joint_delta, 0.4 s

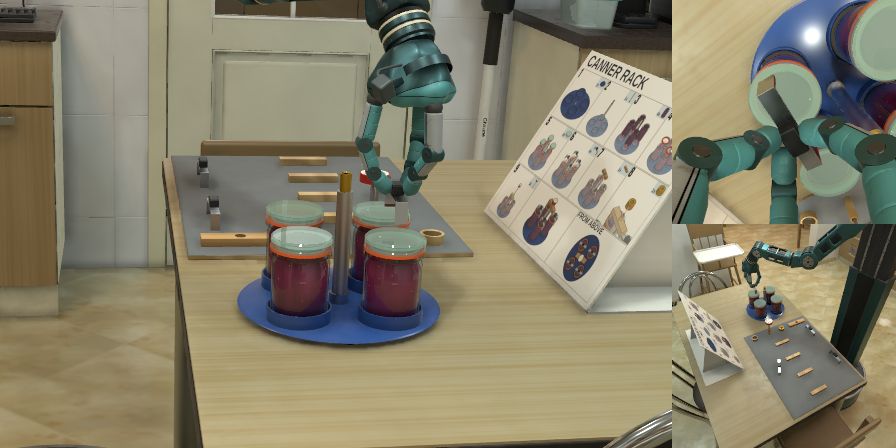R joints 57 34 64 -13 -61 -159, 364 -471 175, 0 0 -100, -26 96 1, 11, tips 0 -11 153, 18 10 154, -9 5 154. Torso joints 783. Base. Camera -175 -1592 509, 36 88 -30, 93 -36 5

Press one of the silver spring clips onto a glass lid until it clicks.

R508512475502519496489t500503498i484491492m505497498 B500500500
